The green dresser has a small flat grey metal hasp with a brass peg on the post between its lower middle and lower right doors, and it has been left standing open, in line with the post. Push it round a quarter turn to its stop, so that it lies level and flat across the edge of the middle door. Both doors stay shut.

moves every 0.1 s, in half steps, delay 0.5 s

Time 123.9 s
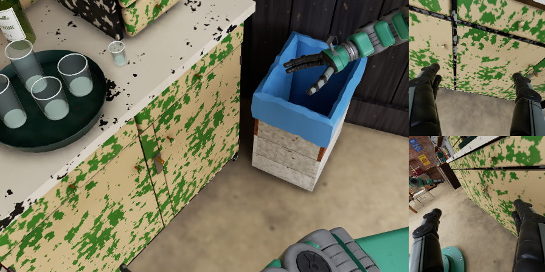C555 R559769485411526461470531590126t500425646i512574647m488574647e639703477 L431779332430538561559483579126t500575645i512426647m488426647e480699256

hold
R489508490504500498500
R468520477509498496500
R449532461517496493500
R433542450522496491500
R425546443525496492500
R421548443527496491500
R422548440526496489500
R421544443526496489500
R422546444526496489500
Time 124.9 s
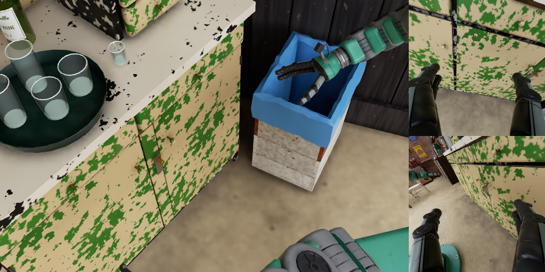C555 R549776478413533462469523592126t500425646i512574647m488574647e630702473 L431779332430538561559483579126t500575645i512426647m488426647e480699256

R423548442526496489500
R422548440526496489500
R423548442526496489500
R423548442528496488500
R423546442527498491500
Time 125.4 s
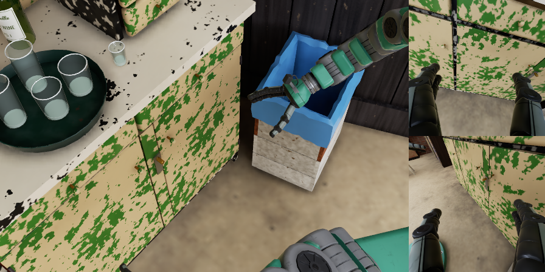C555 R528789463418548468466504594126t500425646i512574647m488574647e607701463 L431779332430538561559483579126t500575645i512426647m488426647e480699256

R421548443527498491500
R420548441526498489500
R421546443528498488500
R421546443528496490500
R430540449525498492500
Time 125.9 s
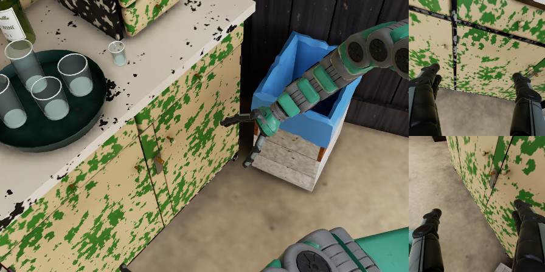C555 R507802448424561478461486591126t500425646i512574647m488574647e584704447 L431779332430538561559483579126t500575645i512426647m488426647e480699256

R449532461519500494500
R469520474512500497500
R487510490
hold
hold
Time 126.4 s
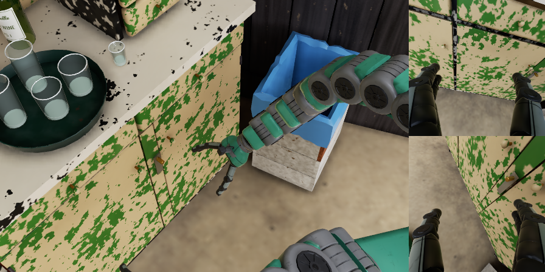C555 R487815433431572490456469584126t500425646i512574647m488574647e561710426 L431779332430538561559483579126t500575645i512426647m488426647e480699256

R496500502
R484502513
R472506525
R464512528
R464522527
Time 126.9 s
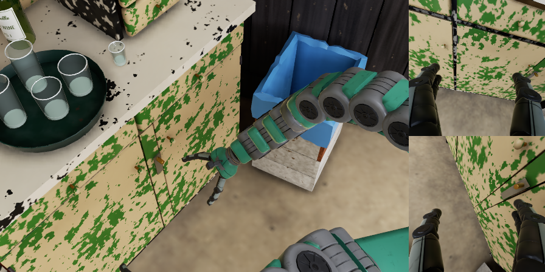C555 R483818430432573493455466583126t500425646i512574647m488574647e557712420 L431779332430538561559483579126t500575645i512426647m488426647e480699256

R465528524
R462524523
R462520512501502502500
R464516498
R468508486
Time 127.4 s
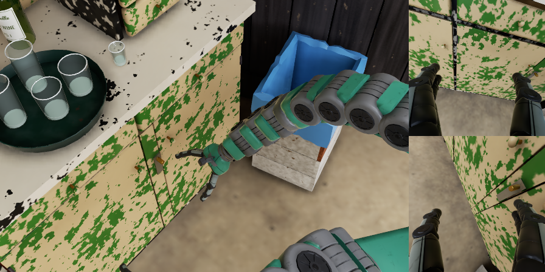C555 R476821435433573493455466583126t500425646i512574647m488574647e554717422 L431779332430538561559483579126t500575645i512426647m488426647e480699256

R467498475
R471500467
R472506464
R471514467
R471520467
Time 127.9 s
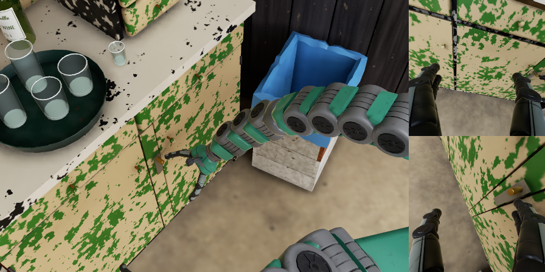C555 R467826437432573494455466583126t500425646i512574647m488574647e550726421 L431779332430538561559483579126t500575645i512426647m488426647e480699256

R473524468
R475528472
R476530475
R480534478
R486534487
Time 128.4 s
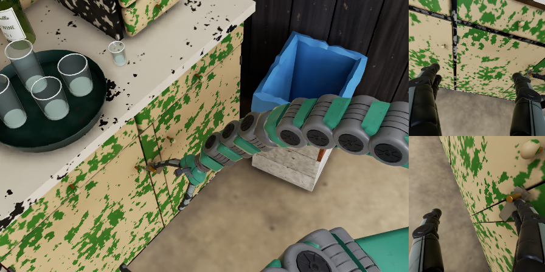C555 R459828428432573493455466583126t500425646i512574646m488574647e545730414 L431779332430538561559483579126t500575645i512426647m488426647e480699256

R490530491
R494526496i500499501
R496522495
R497518497
R497512499i500498500
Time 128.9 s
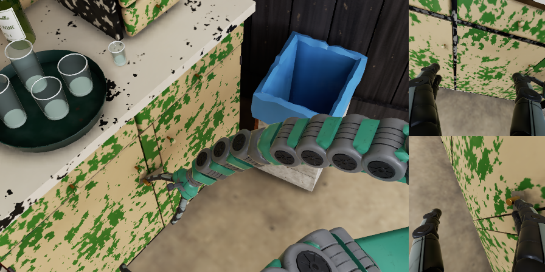C555 R453836421432573493455466583126t500425646i512575646m488574647e542741408 L431779332430538561559483579126t500575645i512426647m488426647e480699256

R497506499
hold
hold
hold
R503494497
